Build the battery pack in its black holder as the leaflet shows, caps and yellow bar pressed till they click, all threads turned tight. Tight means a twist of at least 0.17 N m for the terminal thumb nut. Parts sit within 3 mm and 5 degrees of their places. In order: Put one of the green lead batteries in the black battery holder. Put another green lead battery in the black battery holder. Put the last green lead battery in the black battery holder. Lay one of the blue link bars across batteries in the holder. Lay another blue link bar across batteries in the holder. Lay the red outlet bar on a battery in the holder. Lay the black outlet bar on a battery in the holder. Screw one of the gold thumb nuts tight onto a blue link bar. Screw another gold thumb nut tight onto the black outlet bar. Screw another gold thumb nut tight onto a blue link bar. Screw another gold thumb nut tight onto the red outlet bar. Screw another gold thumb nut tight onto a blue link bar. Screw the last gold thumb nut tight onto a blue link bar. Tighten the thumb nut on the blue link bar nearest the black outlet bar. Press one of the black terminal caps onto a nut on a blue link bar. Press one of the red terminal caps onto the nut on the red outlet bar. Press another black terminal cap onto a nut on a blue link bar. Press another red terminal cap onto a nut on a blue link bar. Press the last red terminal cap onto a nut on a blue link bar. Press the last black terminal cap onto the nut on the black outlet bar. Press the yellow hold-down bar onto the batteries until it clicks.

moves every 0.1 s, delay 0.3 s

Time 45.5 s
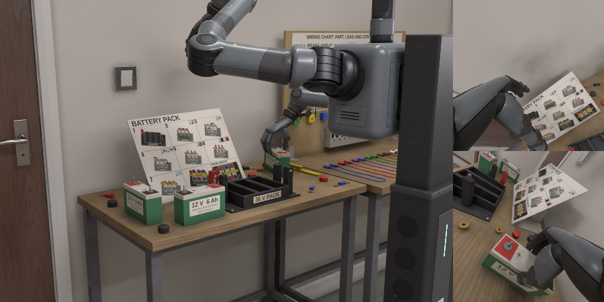C512 R548609754500600500404500472044t516516624i526577625m506577625r485578621e646560716 L484515681501600500570499428096t517513622i529394623m506393625r482393621e486511585

R500498500
R500496500
R500493500
R500488500
R500481500
R499471498
R497463493
R493456481500498501500
R489457470500496500500e502489505
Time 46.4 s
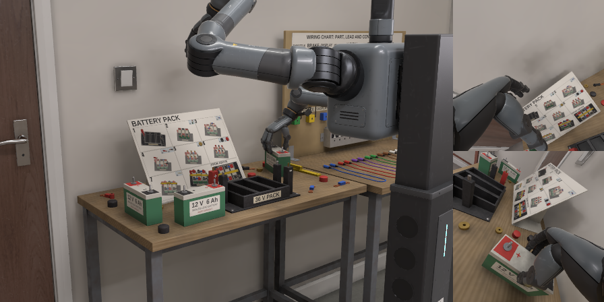C512 R548608754501600500404501472045t516516624i526577625m506577625r485577621e647559717 L484515682501600499570499428096t517513622i529394623m506393625r482393621e486511585

R486465462500496500500e500493503
R485473457500496500500e498498501
R485477455500495501500e495500501
R485479455500495500500e493500501
R485480455500495500500e489500501
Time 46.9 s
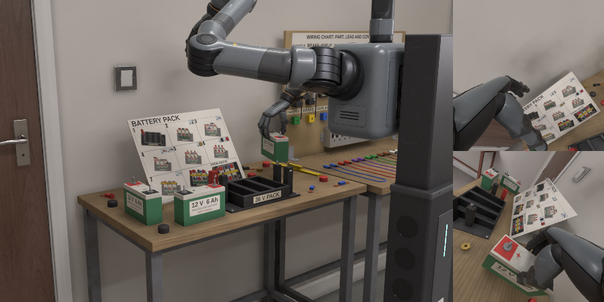C512 R544591743500600500405500468045t516516624i526576625m506577625r485577621e648555719 L484515681501600500570499428096t517513622i529394623m506393625r482393621e486511585

R484479455500495501500e487500501
R484479455500495500500e484500501
R485480455499494500500e482500501
R485480455499494501500e480500500
R485480455500494500500e478499500
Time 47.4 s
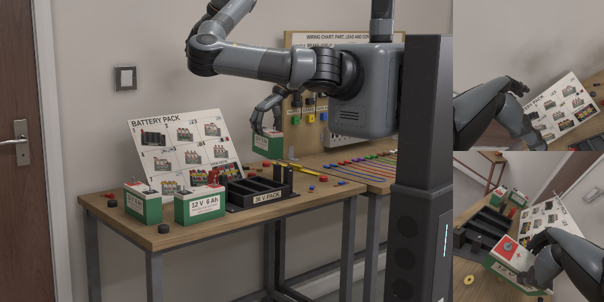C512 R536583719500600501409500459045t516516624i526576625m506577625r485577621e643556719 L484515681501600500570499428096t517513622i529394623m506393625r482393621e486511585

R485480455500495500500e476498499
R485481455500495500500e475499498
R485487454500495501500e474500496
R486496455500495501500e476503494
R488511462499495500500e482508491
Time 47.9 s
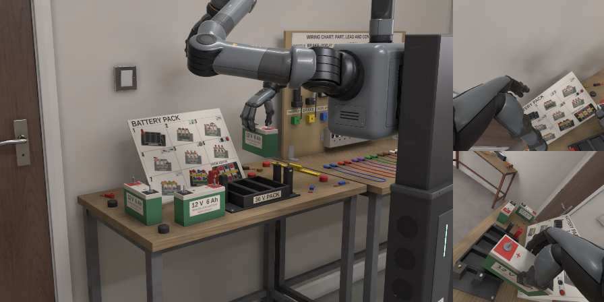C512 R527575694501600500414501450045t516516624i526576625m506577625r485577621e631556718 L484515681501600500570499428096t517513622i529394623m506393625r482393621e486511585

R491524471500496500500e489512490
R496531482500497500500e498513491
R499531491500497501500e504512493
R501526497500498501500e506509495
R502518499e505507497
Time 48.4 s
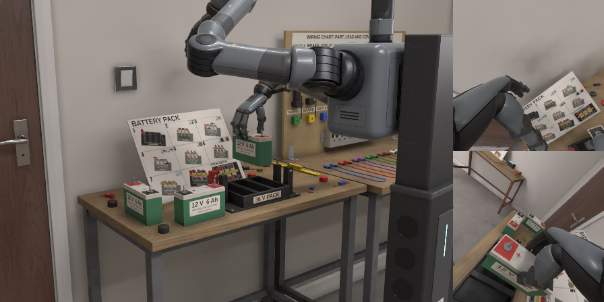C512 R520581673501600500418501442045t516516624i526576625m506577625r485577621e620560714 L483515681501600500570499428096t517513622i529394623m506393625r482393621e486511585

R502506499e502503499
hold
R501493499
hold
hold
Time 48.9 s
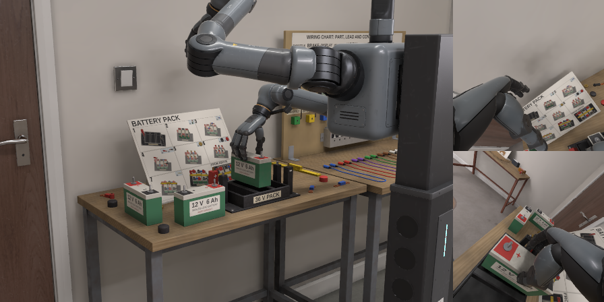C512 R519596671500600500420500440045t516516624i526576625m506577625r485577621e622565711 L484515681501600500570499428096t517513622i529394623m506393625r482393621e486511585

hold
R502493498
R502492498
hold
hold
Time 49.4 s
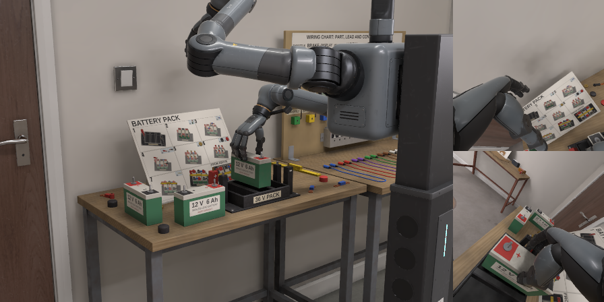C512 R519596671500600500420500440045t516516624i526576625m506577625r485577621e622565711 L484515681501600500570499428096t517513622i529394623m506393625r482393621e486511585

hold
hold
R502495498500499500500
R503496498500498500500
R503497498
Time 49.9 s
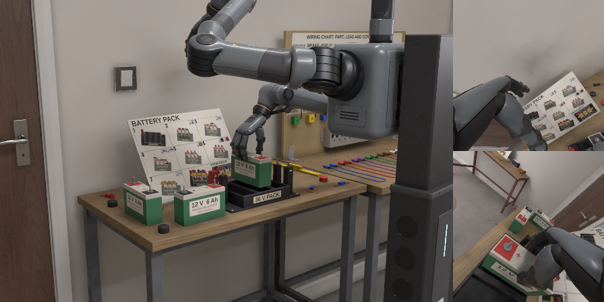C512 R519595671500600500420500440045t516516624i526576625m506577625r485577621e622565711 L484515681501600500570499428096t517513622i529394623m506393625r482393621e486511585

R502498499
R502499499
R502499499
R501499499
R501499499
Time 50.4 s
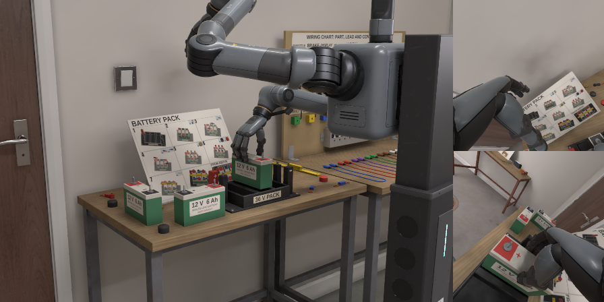C512 R520597670500600500421500438045t516516624i526576625m506577625r485577621e623565711 L484515681501600500570499428096t517513622i529394623m506393625r482393621e486511585

R501498499
R501499499
R501499499
R501499499
R501499499
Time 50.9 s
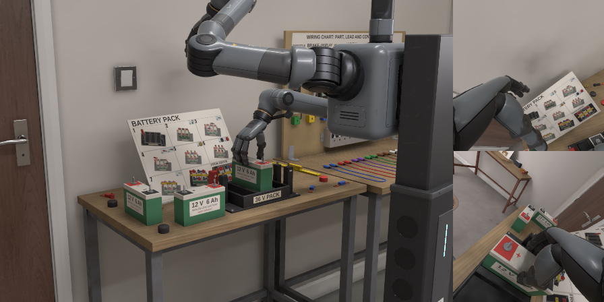C512 R520600670500600500421500438045t516516624i526576625m506577625r485577621e623566710 L484515681501600500570499428096t517513622i529394623m506393625r482393621e486511585

R502499499
R502498499
R501498499
R501499499
R502499499
